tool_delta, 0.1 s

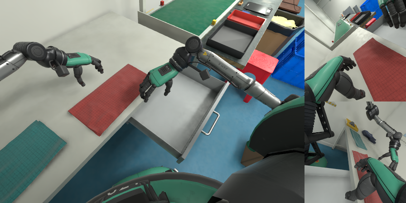R 30 445 317, -14 99 -8, -90 -16 -41, 78, tips 15 0 124, 21 93 126, 4 93 125, -12 93 121, -28 95 107. L -241 440 405, 5 100 6, -64 8 -77, 78, tips 15 0 124, 21 -93 126, 4 -93 125, -12 -94 122, -28 -95 107. Base. Head -20 52. Camera 1307, 3 84 54, 100 -3 0

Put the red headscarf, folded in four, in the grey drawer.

R481529504503501487499t500500500i500500500m500500500r500500500l500500500 L505491507500500498500t500500500i500500500m500499500r500500500l500500500
